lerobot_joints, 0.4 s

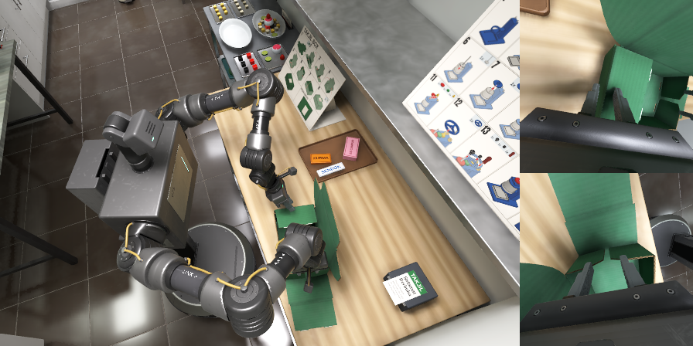R joints 113 27 -121 98 -67 17 61, 548 -236 91, 0 0 -100, -99 -14 0, 49. L joints 112 3 -112 118 -63 -18 36, 497 8 102, 45 -16 -88, 16 -95 26, 26. Torso joints 695. Base. Camera 489 -530 1183, -9 53 -84, 100 2 -9
{"right_j1.pos": 112.7, "right_j2.pos": 26.9, "right_j3.pos": -121.2, "right_j4.pos": 98.1, "right_j5.pos": -66.9, "right_j6.pos": 17.2, "right_j7.pos": 61.1, "right_grip.pos": 44, "left_j1.pos": 112.4, "left_j2.pos": 3.3, "left_j3.pos": -111.9, "left_j4.pos": 118.1, "left_j5.pos": -63.2, "left_j6.pos": -17.8, "left_j7.pos": 35.9, "left_grip.pos": 24, "t1.pos": 695.1, "forward.pos": 0.0, "left.pos": 0.0, "turn_left.pos": 0.0}

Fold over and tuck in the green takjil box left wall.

{"right_j1.pos": 111.7, "right_j2.pos": 25.8, "right_j3.pos": -121.2, "right_j4.pos": 97.7, "right_j5.pos": -66.8, "right_j6.pos": 16.7, "right_j7.pos": 61.9, "right_grip.pos": 40, "left_j1.pos": 112.0, "left_j2.pos": 3.2, "left_j3.pos": -112.2, "left_j4.pos": 117.6, "left_j5.pos": -63.2, "left_j6.pos": -17.5, "left_j7.pos": 35.3, "left_grip.pos": 24, "t1.pos": 694.8, "forward.pos": 0.2, "left.pos": 0.0, "turn_left.pos": 0.0}
